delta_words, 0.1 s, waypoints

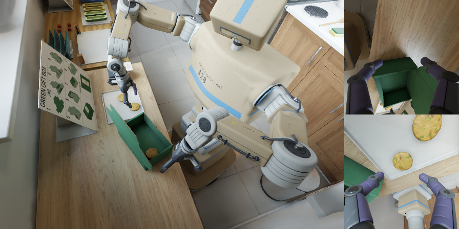R -147 779 626, 22 98 -4, 20 0 98, 71, tips 0 -44 146, 0 44 147. L 51 728 265, -31 95 -7, -71 -28 -64, 76, tips 0 47 146, 0 -46 147. Base. Camera 1608, 6 82 57, 100 -7 0

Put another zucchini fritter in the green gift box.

R down 4 away 2 tipaway 0 open 1t500500500i500500500 L near 1 open 1t500499500i500500500 B500499500
